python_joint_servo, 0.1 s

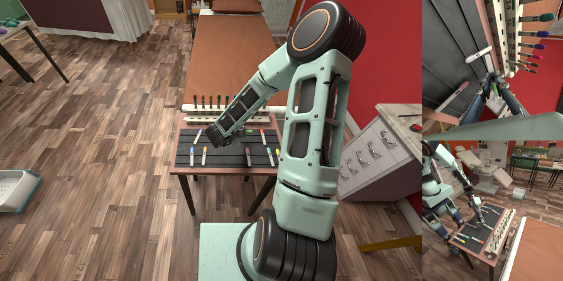R joints 16 49 39 132 60 -69 39, 521 -11 92, 61 -45 -65, 73 0 68, 13. Torso joints 438. Base. Camera -6 135 714, 61 0 -80, 0 -100 0
arm.servo_j([0.278, 0.848, 0.678, 2.303, 1.052, -1.198, 0.683])
arm.gripper.move(0.013)
torso.move(0.438)
base.move(0.000, 0.000, 0.000)

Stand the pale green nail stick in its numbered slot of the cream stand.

arm.servo_j([0.214, 0.875, 0.643, 2.291, 0.991, -1.266, 0.596])
arm.gripper.move(0.008)
